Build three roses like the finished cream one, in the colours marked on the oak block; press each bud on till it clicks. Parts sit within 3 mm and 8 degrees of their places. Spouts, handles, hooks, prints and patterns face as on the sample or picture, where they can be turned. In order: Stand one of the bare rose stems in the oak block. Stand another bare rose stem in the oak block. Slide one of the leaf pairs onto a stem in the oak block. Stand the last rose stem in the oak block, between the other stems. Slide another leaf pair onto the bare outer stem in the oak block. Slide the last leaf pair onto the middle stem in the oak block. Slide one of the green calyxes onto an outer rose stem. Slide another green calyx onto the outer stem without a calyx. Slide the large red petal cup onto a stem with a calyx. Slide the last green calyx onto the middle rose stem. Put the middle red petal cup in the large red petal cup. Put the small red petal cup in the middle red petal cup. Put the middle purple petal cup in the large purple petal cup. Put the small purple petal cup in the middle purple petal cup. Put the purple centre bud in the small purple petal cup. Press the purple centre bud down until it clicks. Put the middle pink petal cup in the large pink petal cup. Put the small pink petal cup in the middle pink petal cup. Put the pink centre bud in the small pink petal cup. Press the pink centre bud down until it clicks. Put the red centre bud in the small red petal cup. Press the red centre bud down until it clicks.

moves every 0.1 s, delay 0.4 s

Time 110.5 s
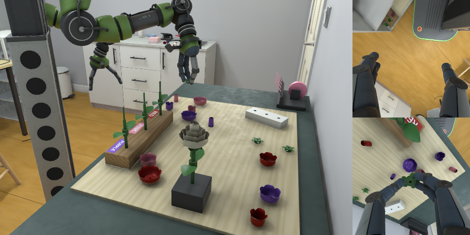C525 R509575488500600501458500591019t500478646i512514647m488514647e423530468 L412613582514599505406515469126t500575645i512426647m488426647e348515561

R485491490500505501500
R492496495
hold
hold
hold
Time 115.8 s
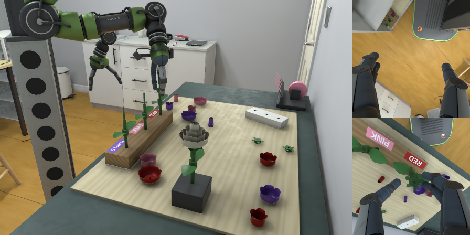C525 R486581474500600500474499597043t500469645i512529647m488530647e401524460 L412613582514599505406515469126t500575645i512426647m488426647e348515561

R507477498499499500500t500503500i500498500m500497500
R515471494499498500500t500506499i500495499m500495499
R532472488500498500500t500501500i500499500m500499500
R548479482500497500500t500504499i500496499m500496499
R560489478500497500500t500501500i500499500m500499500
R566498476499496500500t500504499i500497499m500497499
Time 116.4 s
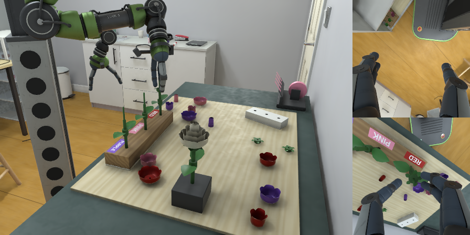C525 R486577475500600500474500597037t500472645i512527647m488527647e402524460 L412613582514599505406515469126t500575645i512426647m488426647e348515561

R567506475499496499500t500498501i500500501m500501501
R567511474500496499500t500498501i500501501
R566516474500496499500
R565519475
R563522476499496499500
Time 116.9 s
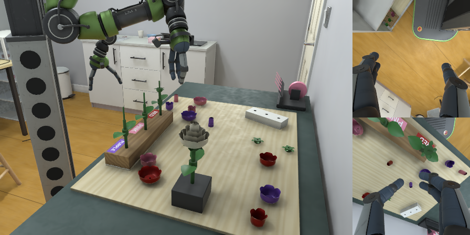C525 R505570468499600500470499595030t500476645i512524646m488524646e417529469 L412613582514599505406515469126t500575645i512426647m488426647e348515561

R563525477499496499500
R561529477500496499500
R560532478500497499500
R557537479500497499500
R552540481500497499500
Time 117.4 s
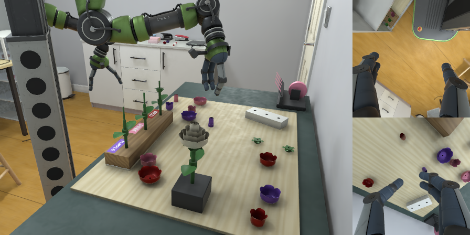C525 R532576457499600500465499594033t500475646i512525647m488525647e441530473 L412613582514599505406515469126t500575645i512426647m488426647e348515561

R543541485500496499500
R532540489
R519534493
R509526497500498499500
R503516500
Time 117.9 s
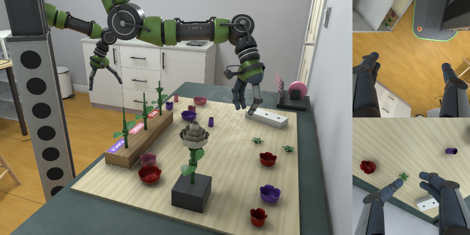C525 R556590448499600500461499592033t500475646i512525647m488525647e464525470 L413613582514599505406515469126t500575645i512426647m488426647e348515561

hold
hold
hold
R499499500
hold
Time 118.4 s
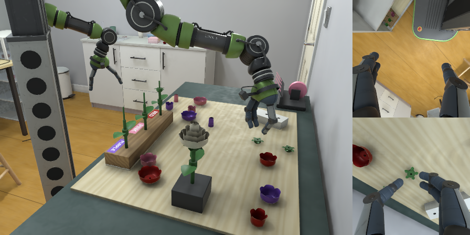C525 R566603444499600500457499590033t500475646i512525647m488525647e477520468 L413613582514599505406515469126t500575645i512426647m488426647e348515561

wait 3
R498498500
hold
hold
R498499500
hold
hold
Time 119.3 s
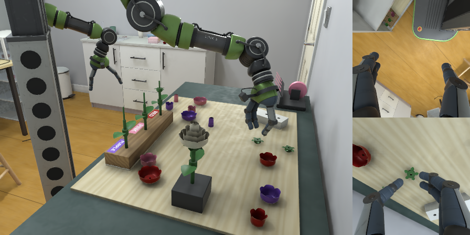C525 R566603444500600500457500590033t500475646i512525647m488525647e477520468 L413613582514599505406515469126t500575645i512426647m488426647e348515561

hold
R499502501
R499505501
R499511501
R499516501
R499520501
R500520501
R499516501
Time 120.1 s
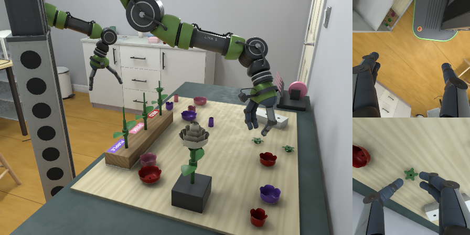C525 R565604444500600500457500590033t500475646i512525647m488525647e477520468 L413613582514599505406515469126t500575645i512426647m488426647e348515561

R499510500t500504500i500495500m500495500
R499506500t500505500m500494500
R499504500t500505500i500494500m500494500
Rt500505500i500494500m500494500
Rt500503500i500494500m500494500
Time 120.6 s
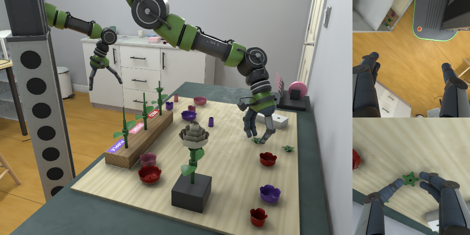C525 R566612445500600500457500590033t500475646i512525647m488525647e481517468 L413613582514599505406515469126t500575645i512426647m488426647e348515561

Rt500500499i500494500m500493500
Rt500500499i500493499m500493499
Ri500493499m500492499
Rt500501500i500493499m500492499
Rt500501500i500493499
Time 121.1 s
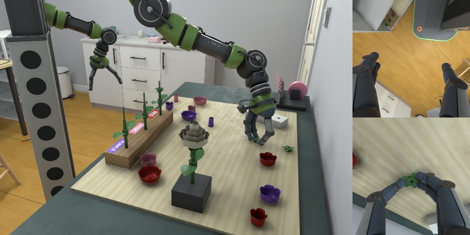C525 R566613445500600500457500590022t500480646i512518647m488519647e482516468 L412613582514599505406515469126t500575645i512426647m488426647e348515561

Ri500493499m500492499
R498499499i500498499m500492499
R498493499t500504499i500497499m500497499
R496484498499501500500t500508498i500495498m500495498
R492472498t500510497i500493498m500494497
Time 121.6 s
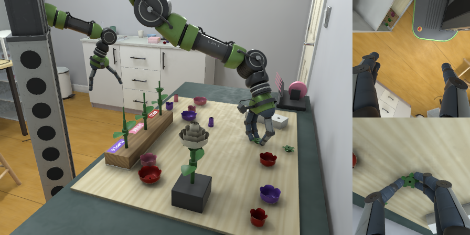C525 R566613445500600501457499590020t500476646i512513648m488513648e482516468 L412613582514599505406515469126t500575645i512426647m488426647e348515561

R481462496i500493497
R469455493m500493497
R459452490
R451452488
R447454487
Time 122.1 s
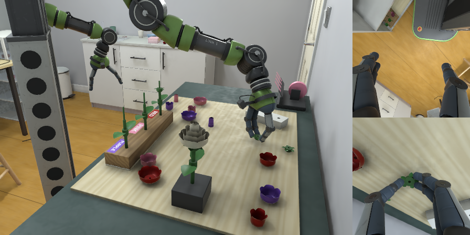C525 R565608444500600500458500591019t500476646i512512647m488512648e478519468 L413613582514599505406515469126t500575645i512426647m488426647e348515561

R444457486500502500500
R442459484500504501500
R440462484500506501500
R439463484500506501500
R438465484500506501500
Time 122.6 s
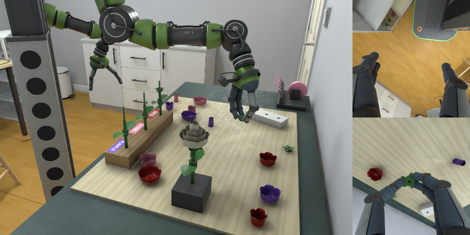C525 R547589440501600500458501591018t500476646i512512647m488512648e457527469 L412613582514599505406515469126t500575645i512426647m488426647e348515561

R438467484500506500500
R437469484500506500500
R436471484500506501500
R436473483500506501500
R436475483500506501500
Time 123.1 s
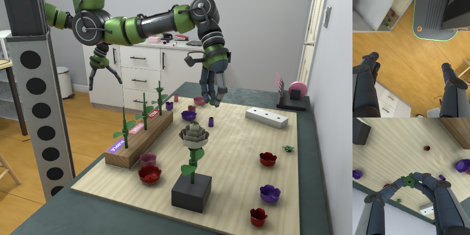C525 R523574434500600500465500594018t500476646i512512647m488512648e436530472 L412613582514599505406515469126t500575645i512426647m488426647e348515561

R435477483
R435481483
R434486483
R439494485
R447503487
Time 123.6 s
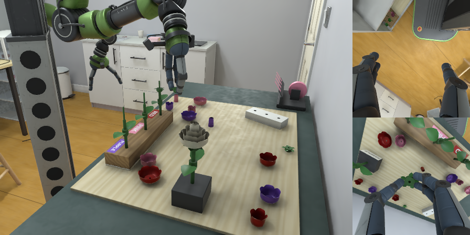C525 R497562427501600500473500596018t500476646i512512647m488512648e419529479 L412613582514599505406515469126t500575645i512426647m488426647e348515561

R461511490
R476516494
R488515497
R495510498
hold
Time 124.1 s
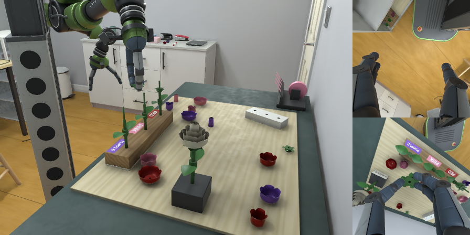C525 R472559421500600500474500597018t500476646i512512647m488512648e409524495 L412613582514599505406515469126t500575645i512426647m488426647e348515561

hold
hold
hold
hold
hold
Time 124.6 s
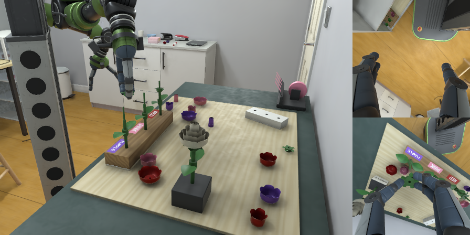C525 R468563419500600500474500597018t500476646i512512647m488512648e409523502 L412613582514599505406515469126t500575645i512426647m488426647e348515561

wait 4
R501501500
hold
hold
R501500500
hold
hold
hold
R498503499
R495506499
R490511499
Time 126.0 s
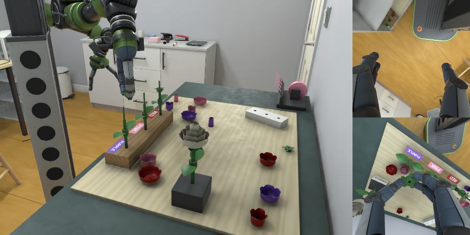C525 R468564419500600500474500597018t500476646i512512647m488512648e409523501 L412613582514599505406515469126t500575645i512426647m488426647e348515561

R488513498
R489513499
R493512499
R497510500
R500510500
R500511500
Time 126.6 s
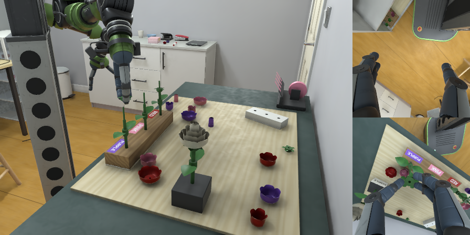C525 R465567419500600500474500597018t500476646i512512647m488512648e409522504 L412613582514599505406515469126t500575645i512426647m488426647e348515561

R500513500i500495499m500493497
R500517499
R500521499
R500521499i500493498
R500517500
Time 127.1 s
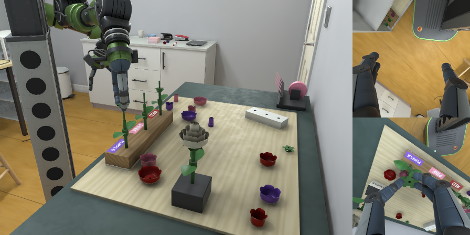C525 R464572419500600500474500597018t500476646i512512647m488512648e409521506 L412613582514599505406515469126t500575645i512426647m488426647e348515561

R500510500
hold
hold
hold
R501501499t500506499i500495498m500494498
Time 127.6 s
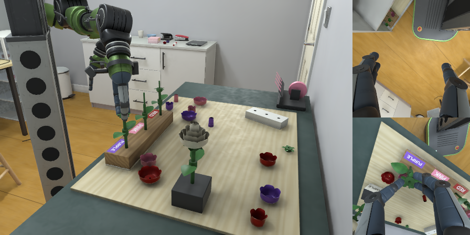C525 R464579419500600500474500597018t500477646i512512648m488512647e409521506 L412613582514599505406515469126t500575645i512426647m488426647e348515561

R501501497t500502499i500498499m500498499
R501502497t500499500i500501500m500501500
R500502498
R500502500t500499500i500502500m500502500
Rt500498500i500503500m500503500
R500501502t500492499i500511499m500511499
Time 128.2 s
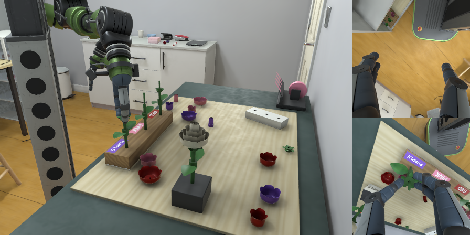C525 R464580418500600500474500597020t500475646i512513648m488513647e409521505 L412613582514599505406515469126t500575645i512426647m488426647e348515561

R499499502500501500500t500489500i500519499m500519499
R499492502500502500500t500494500i500519498m500518498
R500484501500504500500t500501500i500514498m500513499
R500476500500510500500t500504500i500502500m500501500
R501471499500516500500t500495500i500504501m500504501
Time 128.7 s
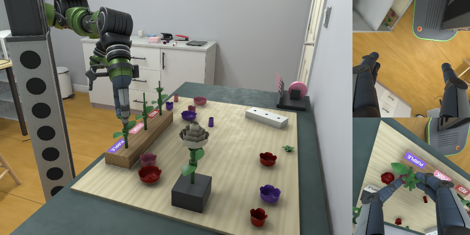C525 R464581418500600500474500597033t500470645i512520647m488520647e410521505 L412613582514599505406515469126t500575645i512426647m488426647e348515561

R501468499500521500500t500489500i500507501m500508501
R502468497500524500500m500508500
R507475492500525500500
R512484485500525500500
R516498480500524500500
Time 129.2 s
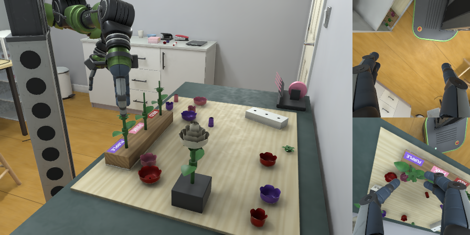C525 R464573419500600500486500599053t500465646i512536647m488535647e409522504 L412613582514599505406515469126t500575645i512426647m488426647e348515561

R517510479500524500500
R516519479500524501500
R515523481500524501500
R514525482500524500500
R513526484500525500500
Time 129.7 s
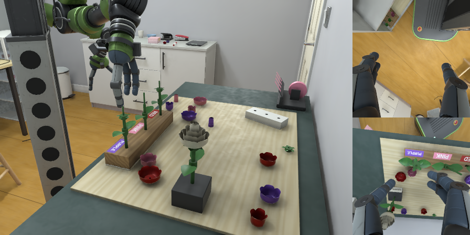C525 R468566414501600500521500598067t500457646i512542647m488542647e413526495 L412613582514599505406515469126t500575645i512426647m488426647e348515561

R512526484500525500500
R512527485500524500500
R511528485500524500500
R510528486500524500500
R510528487500525500500
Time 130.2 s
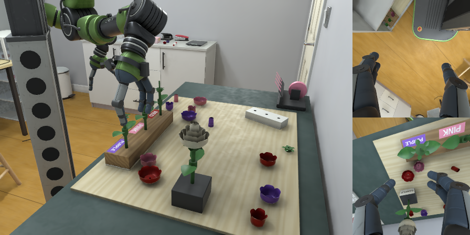C525 R473575406500600500553500585067t500457646i512542647m488542647e422529484 L412613582514599505406515469126t500575645i512426647m488426647e348515561

R510529488500524500500
R509529488500524500500
R508529489500524500500
R507529490500524500500
R506529492500523500500
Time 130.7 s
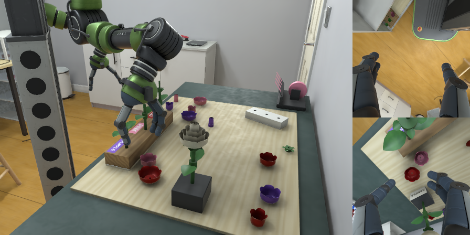C525 R478587400500600500579500562067t500457646i512542647m488542647e431530474 L412613582514599505406515469126t500575645i512426647m488426647e348515561

R504524495500520500500
R503519497500515500500
R501511499500509500500
R500505500
hold
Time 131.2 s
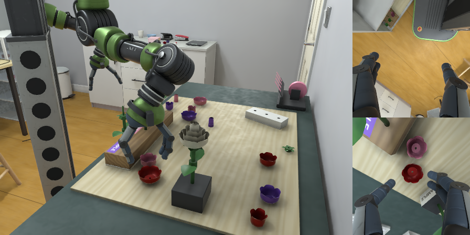C525 R481600396500600500595500532067t500457646i512542647m488542647e440530465 L412612582514599505406515469126t500575645i512426647m488426647e348515561

hold
hold
hold
hold
hold
hold
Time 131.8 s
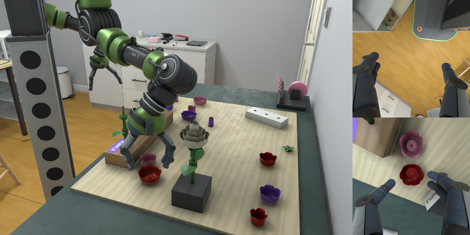C525 R482603395500600500598500522067t500457646i512542647m488542647e443529462 L412613582514599505406515469126t500575645i512426647m488426647e348515561

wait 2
R499502502
R499506502
R500511502
R500516501
R500519500
R500520500t500504500i500496500m500496500
R500517500t500505500i500495500m500495500
R500512501t500505500i500495500m500495500
R500507501t500505500i500495500m500495500
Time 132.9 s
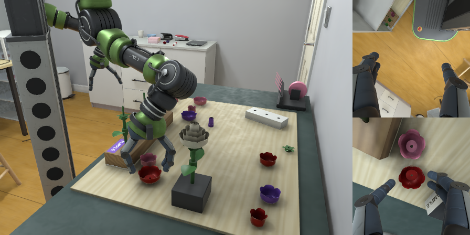C525 R482607396500600500598500522067t500457646i512542647m488542647e443529461 L412613582514599505406515469126t500575645i512426647m488426647e348515561

Rt500505500i500495500m500495500
Ri500497500m500497500
Rt500505499i500496499m500497499
Rt500505499i500495499m500496499
hold
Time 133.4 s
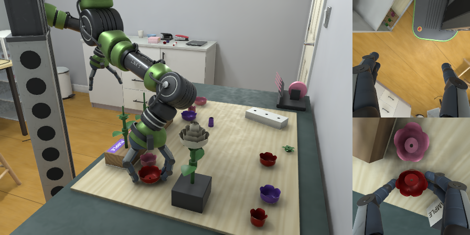C525 R482613396500600500598500522055t500464646i512536647m488536647e445529460 L412612582514599505406515469126t500575645i512426647m488426647e348515561

hold
hold
Rt500499500i500500501m500500501
Rm500501501
R499495500500499500500t500498500i500501500
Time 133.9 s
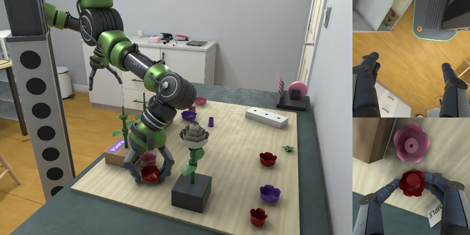C525 R482613396500600500598500522044t500469645i512531646m488531646e445529460 L412613582514599505406515469126t500575645i512426647m488426647e348515561

R499488500500498500500
R499478500500493500500
R500468501499486500500i500501500
R501462504499480500500
R504460508500477500500t500499501
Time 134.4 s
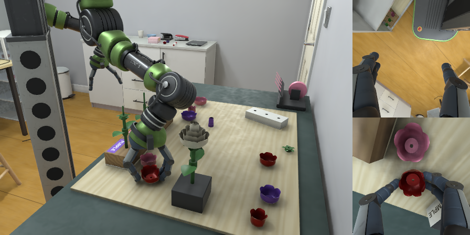C525 R482613396500600500597500522046t500468645i512531647m488531647e445529460 L412613582514599505406515469126t500575645i512426647m488426647e348515561

R507461514500476500500
R512464520500475500500
R514468525500475500500m500501500
R516471528500475500500
R516473530500475500500
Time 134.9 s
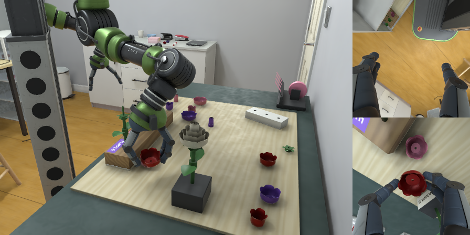C525 R483599397500600500590500543047t500467645i512531646m488531647e440530465 L412613582514599505406515469126t500575645i512426647m488426647e348515561

R516475531500475500500
R516476533500476500500
R515477534500476500500
R514479535501476500500
R513479536501475500500
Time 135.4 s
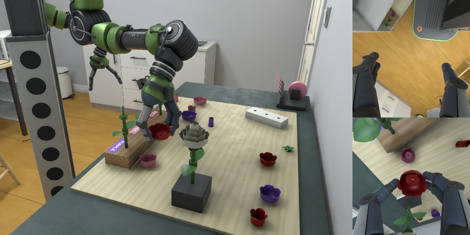C525 R489587407500600500569500572048t500467646i512532646m488532647e434531472 L412613582514599505406515469126t500575645i512426647m488426647e348515561

R512480537501475500500
R511481538500475499500
R508482538500475499500
R507483539500475499500
R505483540501475500500
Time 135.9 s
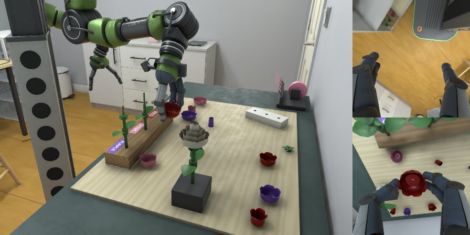C525 R495578421499600500540501592048t500467646i512532646m488532647e427530476 L412613582514599505406515469126t500575645i512426647m488426647e348515561

R503484540501475500500
R501484541501476500500
R499485541501476500500
R497486541500475500500
R494488541500475500500
